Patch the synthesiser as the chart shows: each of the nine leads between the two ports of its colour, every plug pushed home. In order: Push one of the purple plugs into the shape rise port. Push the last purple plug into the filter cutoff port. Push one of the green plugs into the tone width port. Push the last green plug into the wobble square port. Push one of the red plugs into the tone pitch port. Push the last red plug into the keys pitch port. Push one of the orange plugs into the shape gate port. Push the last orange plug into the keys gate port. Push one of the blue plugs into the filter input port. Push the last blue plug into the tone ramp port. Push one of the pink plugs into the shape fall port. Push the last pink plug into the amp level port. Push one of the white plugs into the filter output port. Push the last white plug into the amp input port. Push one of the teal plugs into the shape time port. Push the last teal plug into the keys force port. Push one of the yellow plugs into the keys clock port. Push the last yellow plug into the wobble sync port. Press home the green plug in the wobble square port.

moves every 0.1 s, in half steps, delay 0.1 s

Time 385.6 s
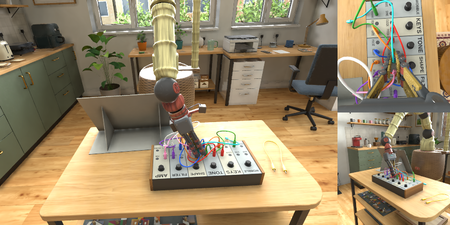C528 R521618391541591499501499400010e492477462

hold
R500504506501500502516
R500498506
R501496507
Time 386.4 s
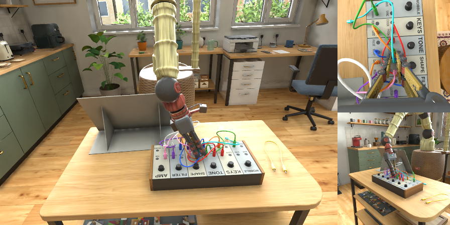C528 R521618392540592500501500400017e493476463

R493476501
R491462502
R491454502
R494464500
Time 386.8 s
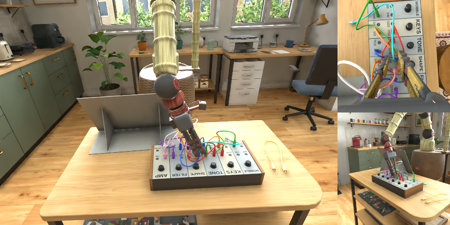C528 R520614392540592500501500400026e492473464

hold
R498498501
hold
hold
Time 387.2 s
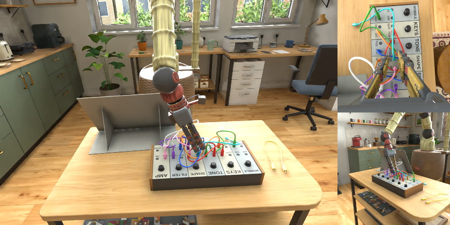C528 R520610392540592500501500400026e492471466

hold
R495496504
R495496504
hold
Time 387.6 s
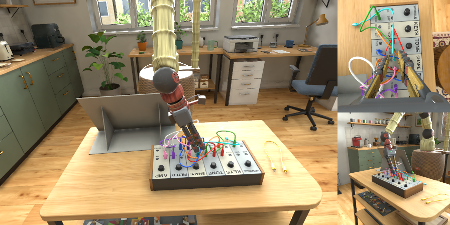C528 R520610392540592500501500400026e492471466

R497496503
hold
hold
R491480502
R486458502
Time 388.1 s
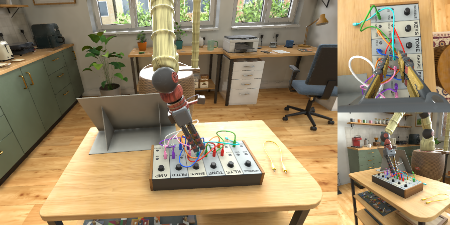C528 R519609392540592500501500400026e492471466

R479428502500494500500
R478410508500482500500
R493402516498454501500
R515410530500428503500
